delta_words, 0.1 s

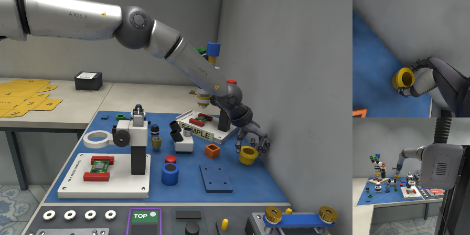R 251 370 602, 0 100 0, 100 0 7, 49, tips 13 7 104, 19 68 105, 6 69 106, -8 34 51. Base. Camera 413, 3 42 91, 100 -7 0

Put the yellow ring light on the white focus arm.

R left 24 up 44 near 6 cw 10 close 15t500517498i499494499m500490498r500500499 B500500500
